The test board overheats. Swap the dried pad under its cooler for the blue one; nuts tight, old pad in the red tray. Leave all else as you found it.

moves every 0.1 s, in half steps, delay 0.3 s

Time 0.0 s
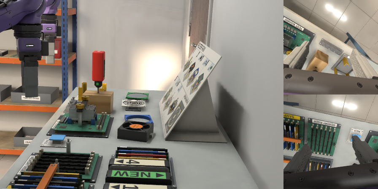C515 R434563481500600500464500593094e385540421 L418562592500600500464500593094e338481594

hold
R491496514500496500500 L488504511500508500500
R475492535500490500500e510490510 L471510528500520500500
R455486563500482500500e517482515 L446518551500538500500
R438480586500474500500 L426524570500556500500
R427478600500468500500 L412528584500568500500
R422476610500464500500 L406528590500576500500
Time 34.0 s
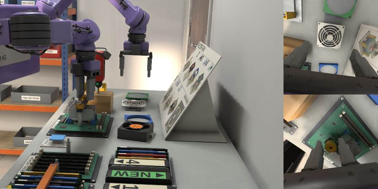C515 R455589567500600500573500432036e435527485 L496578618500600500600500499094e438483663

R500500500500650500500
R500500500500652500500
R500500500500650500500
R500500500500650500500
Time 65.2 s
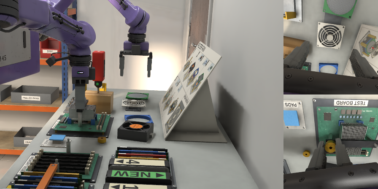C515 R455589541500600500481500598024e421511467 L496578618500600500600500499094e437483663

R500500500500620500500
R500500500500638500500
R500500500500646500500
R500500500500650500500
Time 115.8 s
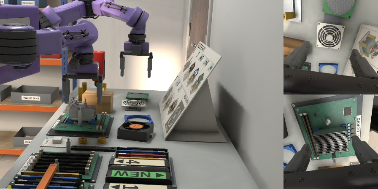C515 R456586551500600500400500491094e428530470 L497578618500600499600500499094e442513682

R544498358500406500500
R544502358499406501500
R543518360499406501500
R540540371499406499500
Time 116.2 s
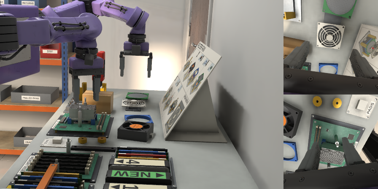C515 R462583532500600501415500447036e418525458 L496578618500600499600500499094e442513682

R531576399499404499500
R520606431499406499500
R509610463500418500500e496542493
R505596485500436500500e506542500
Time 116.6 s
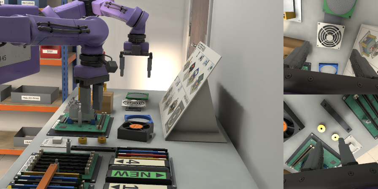C515 R469586510500600500452500412036e409524451 L496578618500600499600500499094e442513682

R502562496500460500500 Le501506501
hold
hold
hold
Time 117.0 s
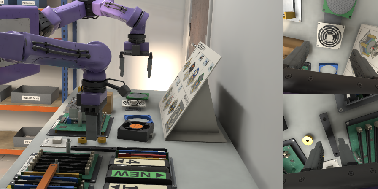C515 R471603504499600500494500400036e409531450 L496578618500600499600500499094e442513682

hold
R500506500
R501514499499502499500
R500518497
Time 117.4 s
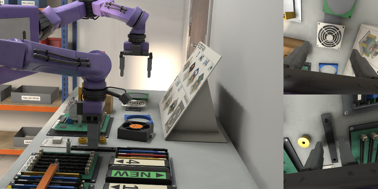C515 R471605504500600500500500400036e409531450 L496578618500600499600500499094e443514682

R500518497
R500514500
R500508500
hold
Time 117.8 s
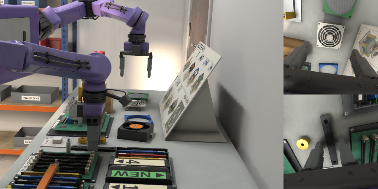C515 R471607503500600500499500400036e409532450 L496578618500600499600500499094e443514682

hold
R500500500500500500472
hold
hold
hold
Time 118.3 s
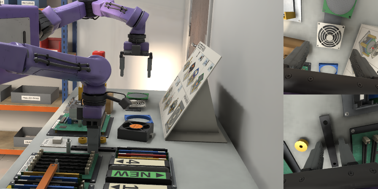C515 R471608503500600499499499400036e410533450 L496578618500600499600500499094e443514682

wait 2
R500490500
R500476500500502500500
R500444500501514499500
R497414503500530500500
R494388517500554500500
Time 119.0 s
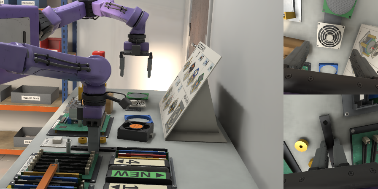C515 R471608503500600499499499400017e410532450 L496578618500600499600500499094e443514682

R488380536500574500500
R477400569500586500500
R468428600500592500500
R460460621501594501500
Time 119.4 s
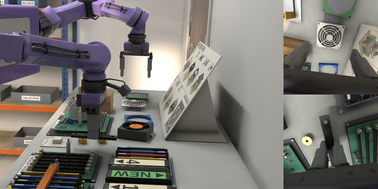C515 R471595505501600500480500402017e408526450 L496578618500600499600500499094e443514682

R459482633501594501500
R457494638501594501500
R456500639500594500500
R457502632501596499500
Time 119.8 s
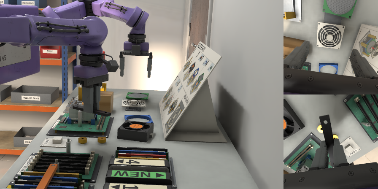C515 R466583520501600499435500424017e415524456 L496578618500600499600500499094e443514682

R462504619501594499500
R468512597503580500500
R476520573503564500500
R485518545501540501500
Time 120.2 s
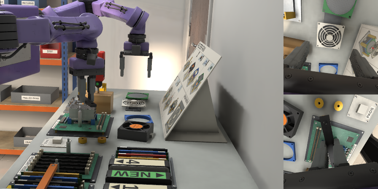C515 R459583542500600499406500466017e425527467 L496578618500600499600500499094e443514682

hold
R498504507500508500500
hold
hold
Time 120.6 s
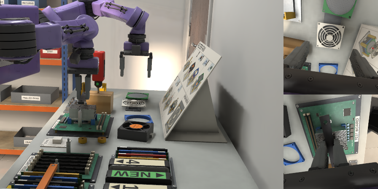C515 R456585553500600500400500499017e430531474 L496578618500600499600500499094e443514682

hold
hold
R499500499500498500500
R499504499
R499508499
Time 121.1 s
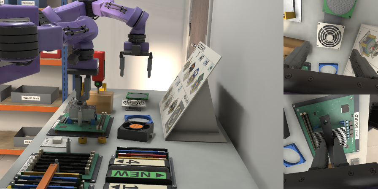C515 R455586554500600500400500501017e430531474 L496578618500600499600500499094e443514682

R499512499
R500514500
R500514500
R500514500
R500514500
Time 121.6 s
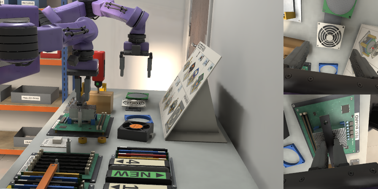C515 R455587554500600500400500501017e430532474 L496578618500600499600500499094e443514682

R499514501
R499514501
R500514500
R500510500
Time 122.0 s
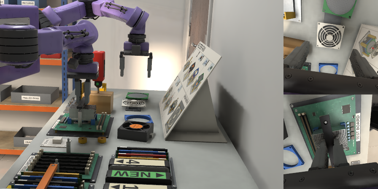C515 R455590554500600500400500501017e430533474 L496578618500600499600500499094e443514682

hold
hold
hold
R499502499500500500513
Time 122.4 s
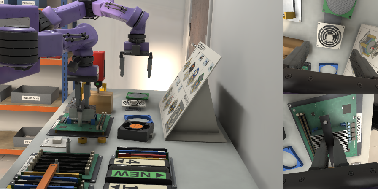C515 R455592554500600500400500501017e430534474 L496578618500600499600500499094e443514682

hold
hold
R500500500
hold
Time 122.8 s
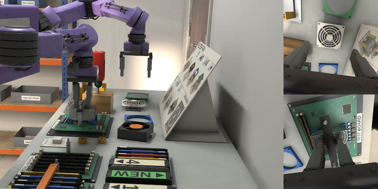C515 R455592554500600500400500501030e430535474 L496578618500600499600500499094e443514682

hold
R500490500
R500480500
R500472500
R500468497500498500500
R502464482500482500500
R505460462500460500500
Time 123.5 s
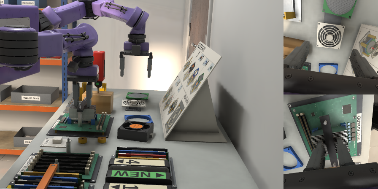C515 R455590554500600500400500501030e430533474 L496578618500600499600500499094e443514682

R510468441500430500500e470472454
R512480422500406500512
R514492407500390500500
R517498396500384500500
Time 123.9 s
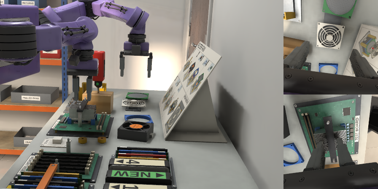C515 R456585550500600500401500488030e428529470 L496578618500600499600500499094e443514682

R518504389500382500500
R517512387500380500500
R514536396500380500500
R514558410499380499500
